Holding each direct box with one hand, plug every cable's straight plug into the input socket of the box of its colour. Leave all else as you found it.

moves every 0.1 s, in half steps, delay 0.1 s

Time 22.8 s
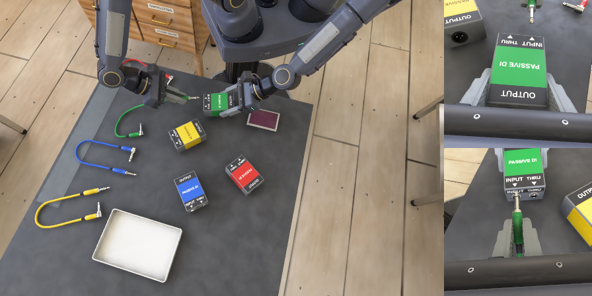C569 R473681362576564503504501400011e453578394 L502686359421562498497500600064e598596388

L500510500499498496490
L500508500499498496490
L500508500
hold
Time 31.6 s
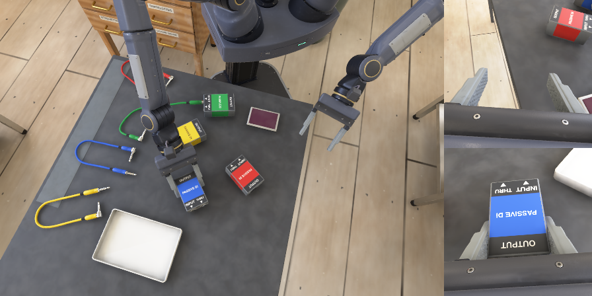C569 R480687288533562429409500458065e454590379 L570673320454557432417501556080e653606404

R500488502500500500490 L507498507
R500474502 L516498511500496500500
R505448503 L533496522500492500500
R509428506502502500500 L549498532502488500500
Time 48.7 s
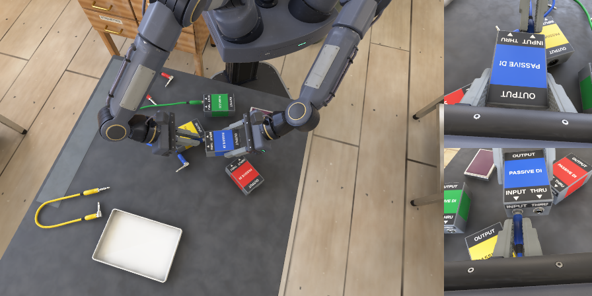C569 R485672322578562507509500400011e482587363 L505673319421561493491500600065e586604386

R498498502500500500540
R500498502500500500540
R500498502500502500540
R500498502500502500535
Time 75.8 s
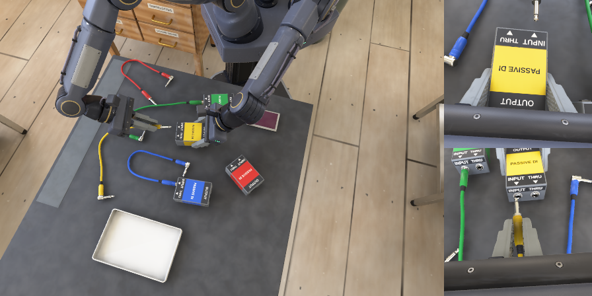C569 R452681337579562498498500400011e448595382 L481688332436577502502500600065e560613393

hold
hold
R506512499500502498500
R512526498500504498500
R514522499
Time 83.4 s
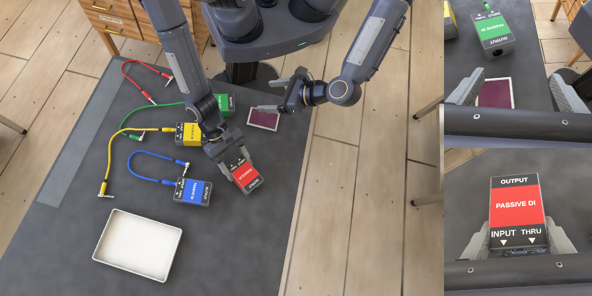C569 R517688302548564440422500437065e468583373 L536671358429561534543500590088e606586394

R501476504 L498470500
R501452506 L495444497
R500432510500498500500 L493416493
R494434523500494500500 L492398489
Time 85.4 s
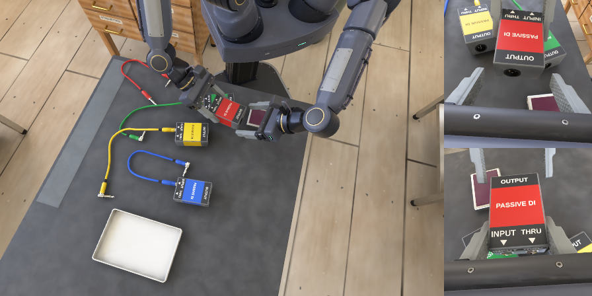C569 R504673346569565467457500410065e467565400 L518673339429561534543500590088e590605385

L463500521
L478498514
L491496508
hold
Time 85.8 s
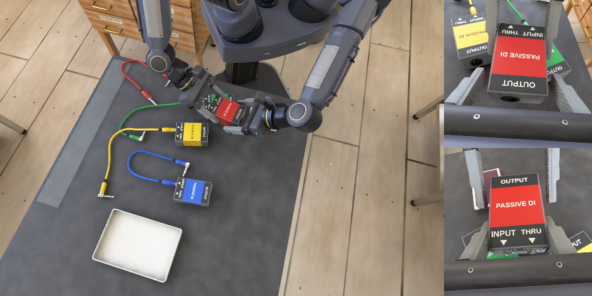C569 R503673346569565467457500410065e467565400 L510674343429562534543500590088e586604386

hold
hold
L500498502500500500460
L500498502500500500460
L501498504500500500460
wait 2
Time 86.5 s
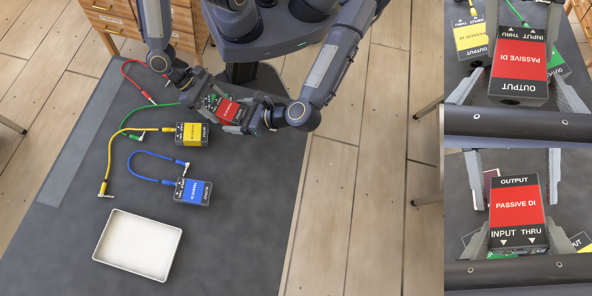C569 R503673346569565467457500410065e467565400 L510673343429562534543500590088e586604386

L500498502500500500460
L500498502500500500490
L502498502500500500490
L503498504500500500490
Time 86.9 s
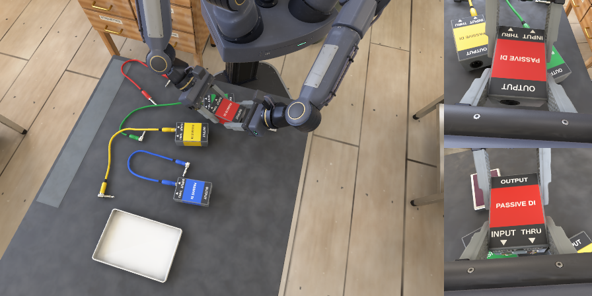C569 R504673346569565467457500410065e466565400 L510673343429562534543500590065e586604386

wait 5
R501498504498500500517
hold
L500498502
hold
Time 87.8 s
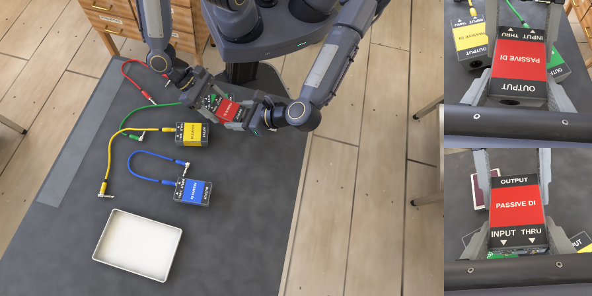C569 R504673346569565467457500410065e466565400 L510673343429562533543500590065e586604386

hold
hold
R493496505
R476494515
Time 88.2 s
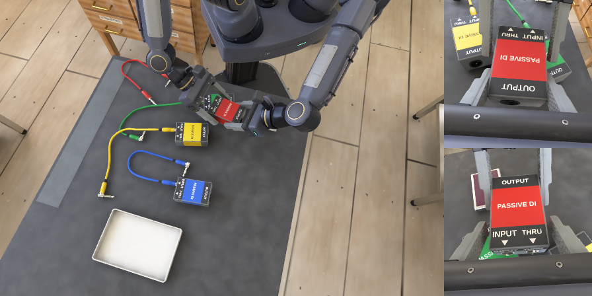C569 R503673346569564467457499410082e466565400 L510674343429562534543500590065e586604386

R450494526
R421494537500504500500
R404494542502510502500
R394498544502516502500
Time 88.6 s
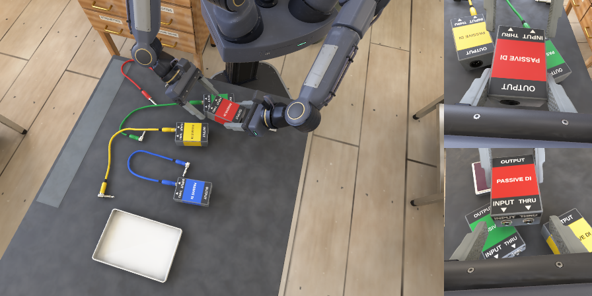C569 R491672351568564466456500410082e466564403 L510674343429562534543500590065e586604386

R390502543502520502500
R392504543502522502500
R390504543501524504500
R392504543501522504500
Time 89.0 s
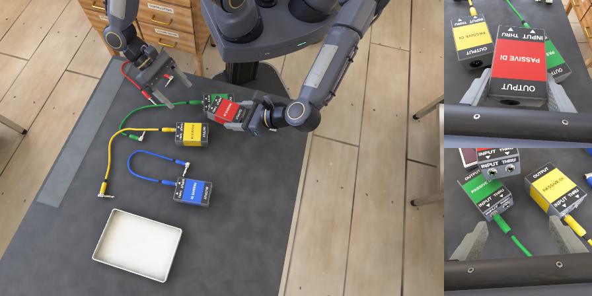C569 R469673360562566457443500418082e464565406 L510674343429562534543500590065e586604386

R392504543503522504500
R390504543502524502500
R409504535500520502500
R432502527500514502500
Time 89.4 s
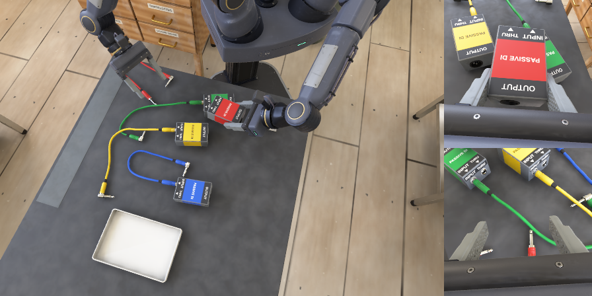C569 R446674368553568449430500428082e458568406 L510674343429562534543500590065e586604386

R461500518500508502500
hold
hold
R502498500
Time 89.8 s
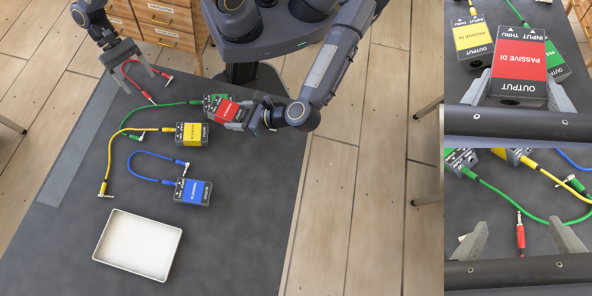C569 R439674371550568446427500432082e455570407 L510674343429562534543500590065e586604386

hold
R500500502500500500460
R500504502500500500460
R500508502500500500460
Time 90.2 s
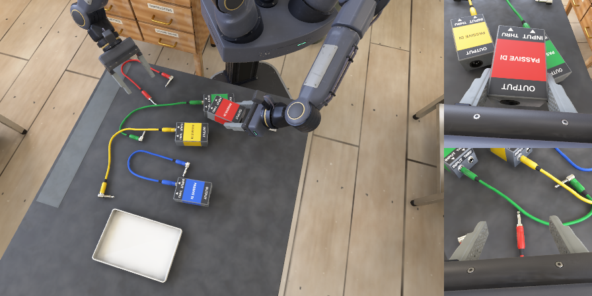C569 R439674371550568446427500432082e455570407 L510674343429562534543500590065e586604386

R502512502
R502516502e488510502
R502518502500500502464
R500518502
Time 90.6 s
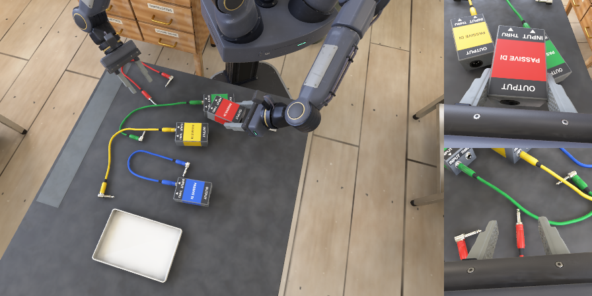C569 R439678370550568447427500432046e453572406 L510674343429562534543500590065e586604386

R500516502
R500516500502500500500
R502518502
R502524502
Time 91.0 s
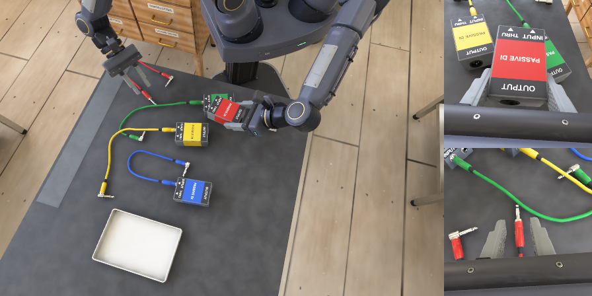C569 R439681370550569447427500431032e451574406 L510674343429562534543500590065e586604386

R502534502
R502534500
R502526500
R502514502
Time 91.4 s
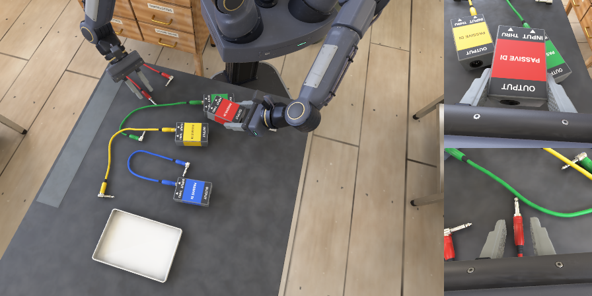C569 R439688370550569447427501431032e448578404 L510674343429562534543500590065e586604386

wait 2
R500498502
hold
R500498502500498500468
hold
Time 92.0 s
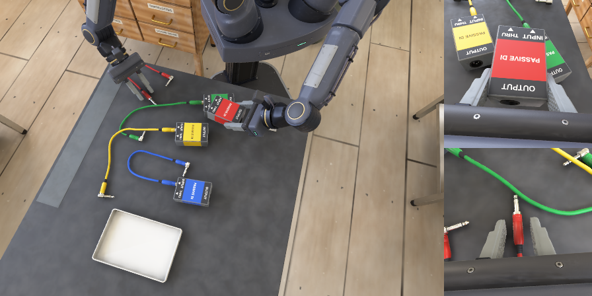C569 R439689370550569447427500432032e447579403 L510674343429562534543500590065e586604386

hold
hold
hold
hold
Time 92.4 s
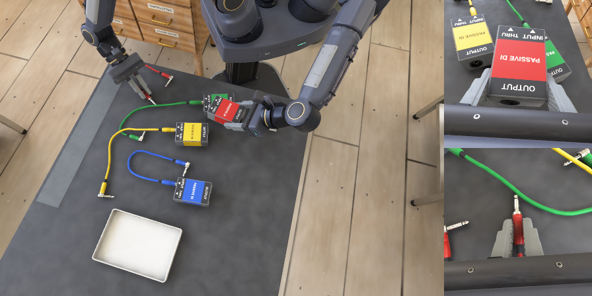C569 R439689370550569448428500431012e447580403 L510674343429562534543500590065e586604386

R502490502
R502474502
R504454501
R510434500498498500500
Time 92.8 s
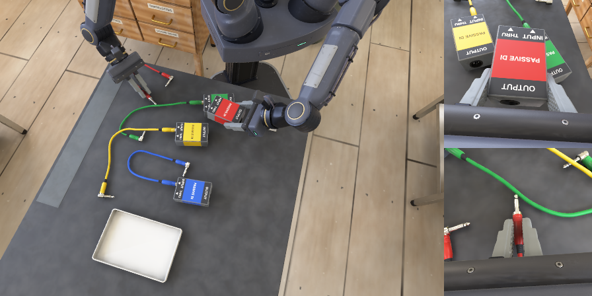C569 R439687370550569448428500431011e448578404 L510674343429562534543500590065e586604386

R532428496498492500500
R561438491500482500500
R589454485500474498500
R606462480500470498500
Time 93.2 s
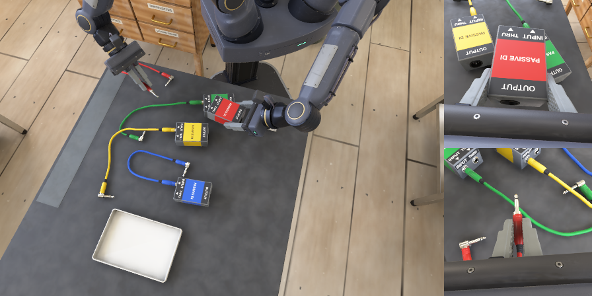C569 R446675369553569450432500427011e457569407 L510674343429562534543500590065e586604386

R612466479500470498500
R610468481500470498500
R602476481500472498500
R590484481500480500500
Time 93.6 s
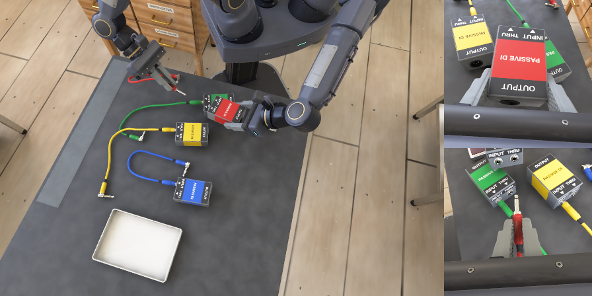C569 R468668364563568463449500414011e467562409 L510674343429562534543500590065e586604386

R566494484498488500500
R544498488
R521502494
R508500499
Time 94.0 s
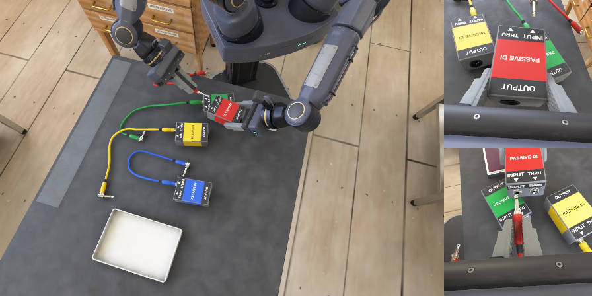C569 R483666360566568469458500409011e470560410 L510674343429562534543500590065e586604386

hold
hold
hold
hold
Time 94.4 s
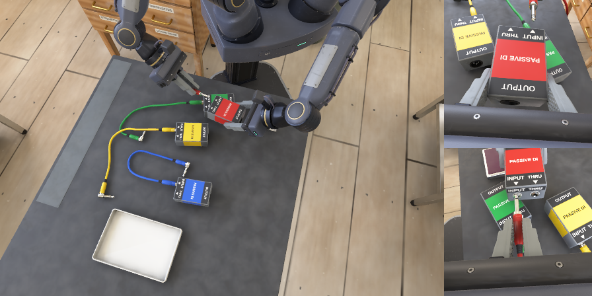C569 R483667360566568469458500409011e470560410 L510674343429562534543500590065e586604386

hold
L502496502
hold
hold
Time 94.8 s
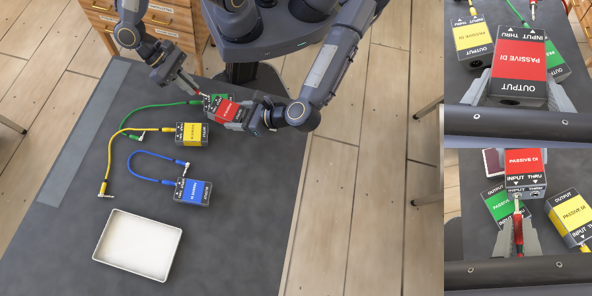C569 R483667360566568469458500409011e470560410 L510674343429562534543500590065e586604386

hold
hold
hold
hold
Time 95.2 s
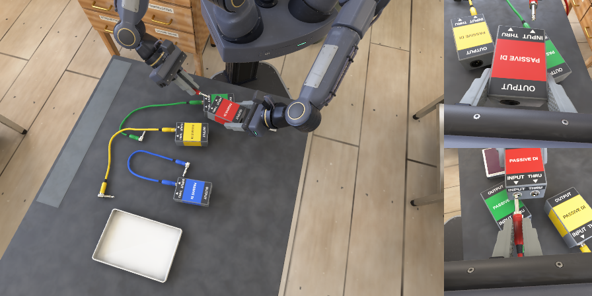C569 R483667360566568469458500409011e470560410 L510674343429562534543500590065e586604386

hold
hold
hold
hold
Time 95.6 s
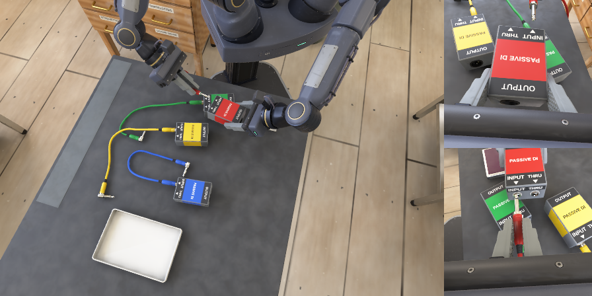C569 R483667360566568469458500409011e470560410 L510674343429562534543500590065e586604386

hold
hold
hold
hold
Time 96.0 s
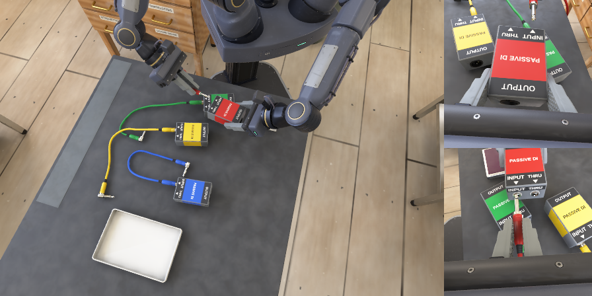C569 R483667360566568469458500409011e470560410 L510674343429562534543500590065e586604386

hold
hold
hold
hold
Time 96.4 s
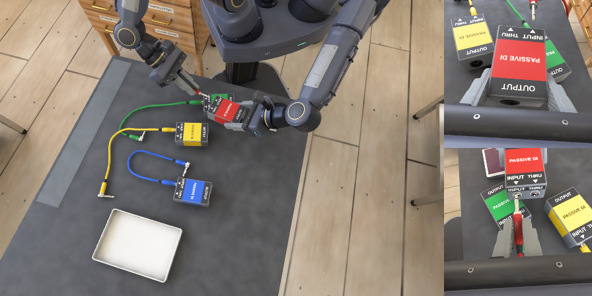C569 R483667360566568469458500409011e470560410 L510674343429562534543500590065e586604386

hold
hold
hold
hold
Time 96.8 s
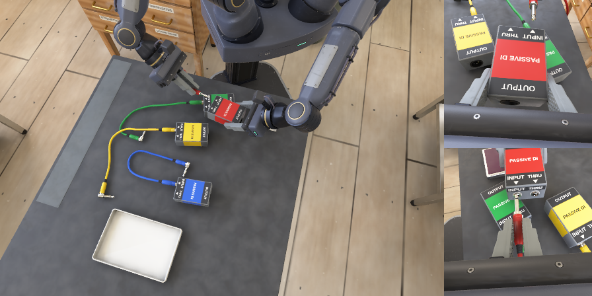C569 R483667360566568469458500409011e470560410 L510674343429562534543500590065e586604386

R504508501
R506520499
R508526499
R508524499500502502500
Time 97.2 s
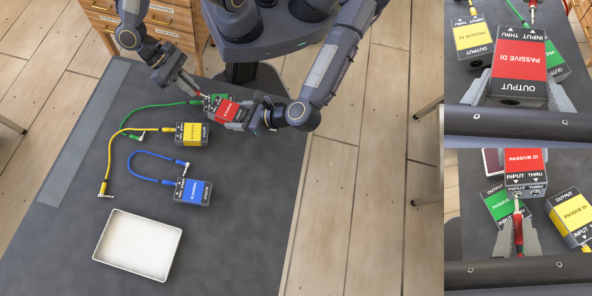C569 R484669359566568469458500409011e468561408 L510673343429562534543500590065e586604386

R508514499
R510504498
R513498495
R519496494
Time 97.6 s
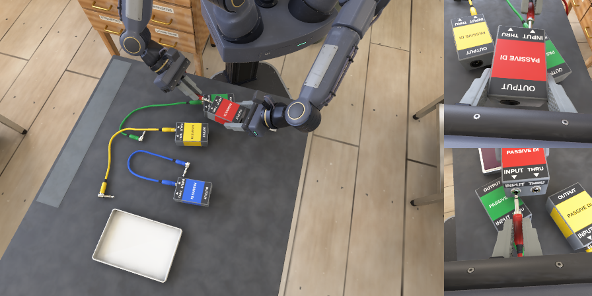C569 R485672359566569469457500410011e468562407 L510674343429562534543500590065e586604386

R527498491
R534498487
R538498485
R542496484
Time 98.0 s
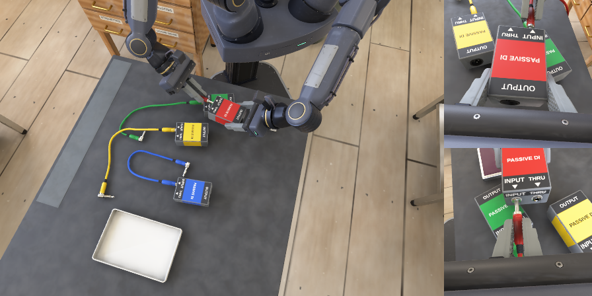C569 R490672356565569469457500410011e469562406 L511674342429562533543500590065e586604386

R538496487
R533496490 L486496513
R521498494
hold
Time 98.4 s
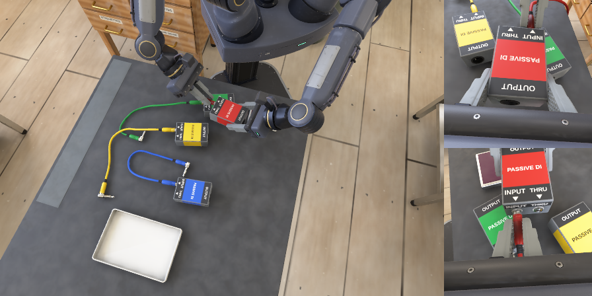C569 R494672354564570469456500410011e469561406 L512673342430563533543500590065e586604386

R506498501
R495498507
R488498510
R488498510
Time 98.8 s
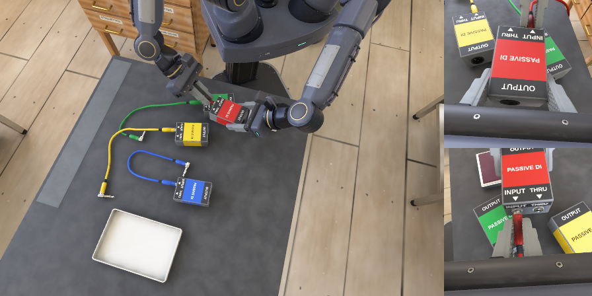C569 R493672355565570469457500410011e469561406 L511673342429563533543500590065e586604386

R491498508
hold
hold
hold
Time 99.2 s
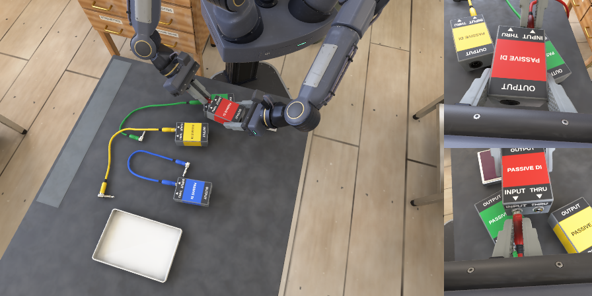C569 R492672356565569469457500410011e469562406 L509673343429562534543500590065e585604386

hold
hold
hold
hold
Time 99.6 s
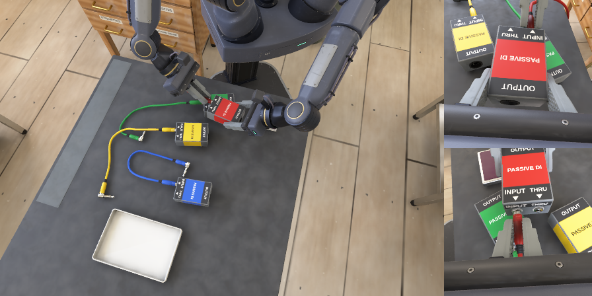C569 R492672356565569469457500410011e469562406 L509673343429562534543500590065e585604386

hold
hold
hold
hold
